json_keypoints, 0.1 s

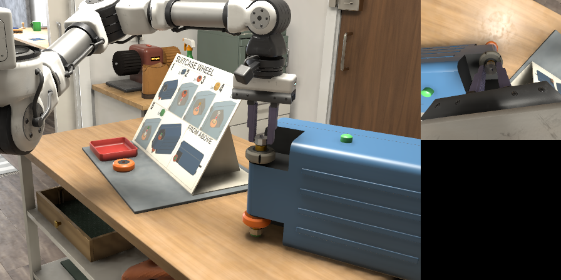R 674 -138 216, 0 -1 -100, -54 84 -1, 25. Camera 17 -795 519, 59 74 -32, 78 -62 2
{"arm": {"points": [674.0, -136.9, 336.1, 685.8, -156.8, 216.2, 661.6, -119.0, 216.0]}}

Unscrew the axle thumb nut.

{"arm": {"points": [672.6, -136.9, 337.0, 681.3, -143.0, 217.0, 664.1, -132.8, 216.9]}}
